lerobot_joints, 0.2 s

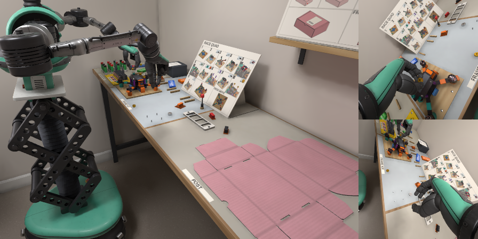R joints 91 101 -84 117 115 -62 -40, 384 -366 185, 1 0 -100, 64 77 1, 23, tips 15 28 124, 23 66 125, 6 66 125, -10 41 66, -21 39 60. L joints 98 50 -99 129 54 -63 62, 425 51 140, 2 1 -100, -89 46 -2, 7, tips 14 -35 124, 23 -58 125, 6 -55 124, -10 -43 56, -22 -42 51. Torso joints 292. Base. Camera 62 -1199 494, 41 79 -47, 89 -46 -1
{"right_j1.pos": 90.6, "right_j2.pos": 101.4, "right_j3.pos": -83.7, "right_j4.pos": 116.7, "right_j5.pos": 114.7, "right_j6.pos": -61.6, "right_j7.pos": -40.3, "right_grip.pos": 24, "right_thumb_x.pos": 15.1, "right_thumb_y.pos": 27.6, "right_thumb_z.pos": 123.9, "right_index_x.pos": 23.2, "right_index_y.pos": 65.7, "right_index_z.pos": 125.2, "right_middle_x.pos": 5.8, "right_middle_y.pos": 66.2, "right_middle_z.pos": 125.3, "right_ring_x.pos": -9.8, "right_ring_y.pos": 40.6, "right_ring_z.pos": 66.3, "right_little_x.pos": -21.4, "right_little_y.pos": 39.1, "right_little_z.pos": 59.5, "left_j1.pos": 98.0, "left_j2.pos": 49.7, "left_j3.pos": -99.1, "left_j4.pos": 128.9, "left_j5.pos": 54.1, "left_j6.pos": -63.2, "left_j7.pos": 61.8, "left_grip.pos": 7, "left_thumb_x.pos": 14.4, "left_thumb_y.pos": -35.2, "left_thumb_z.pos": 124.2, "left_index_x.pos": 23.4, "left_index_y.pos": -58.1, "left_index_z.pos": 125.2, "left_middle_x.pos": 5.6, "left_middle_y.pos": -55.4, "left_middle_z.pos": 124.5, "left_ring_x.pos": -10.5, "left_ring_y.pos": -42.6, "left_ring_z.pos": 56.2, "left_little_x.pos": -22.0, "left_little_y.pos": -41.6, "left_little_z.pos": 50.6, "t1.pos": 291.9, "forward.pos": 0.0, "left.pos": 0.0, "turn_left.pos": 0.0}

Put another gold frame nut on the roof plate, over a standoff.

{"right_j1.pos": 90.6, "right_j2.pos": 101.5, "right_j3.pos": -83.7, "right_j4.pos": 116.8, "right_j5.pos": 114.7, "right_j6.pos": -61.6, "right_j7.pos": -40.2, "right_grip.pos": 25, "right_thumb_x.pos": 14.8, "right_thumb_y.pos": 27.8, "right_thumb_z.pos": 123.9, "right_index_x.pos": 23.1, "right_index_y.pos": 65.7, "right_index_z.pos": 125.1, "right_middle_x.pos": 5.8, "right_middle_y.pos": 66.2, "right_middle_z.pos": 125.4, "right_ring_x.pos": -9.8, "right_ring_y.pos": 40.2, "right_ring_z.pos": 65.8, "right_little_x.pos": -21.3, "right_little_y.pos": 38.9, "right_little_z.pos": 59.5, "left_j1.pos": 95.1, "left_j2.pos": 48.0, "left_j3.pos": -100.1, "left_j4.pos": 128.4, "left_j5.pos": 50.0, "left_j6.pos": -61.9, "left_j7.pos": 63.5, "left_grip.pos": 0, "left_thumb_x.pos": 14.2, "left_thumb_y.pos": -45.6, "left_thumb_z.pos": 121.1, "left_index_x.pos": 22.2, "left_index_y.pos": -52.3, "left_index_z.pos": 123.3, "left_middle_x.pos": 5.5, "left_middle_y.pos": -50.5, "left_middle_z.pos": 122.1, "left_ring_x.pos": -10.7, "left_ring_y.pos": -42.8, "left_ring_z.pos": 56.1, "left_little_x.pos": -21.6, "left_little_y.pos": -41.6, "left_little_z.pos": 50.5, "t1.pos": 292.0, "forward.pos": -0.1, "left.pos": 0.0, "turn_left.pos": 0.0}
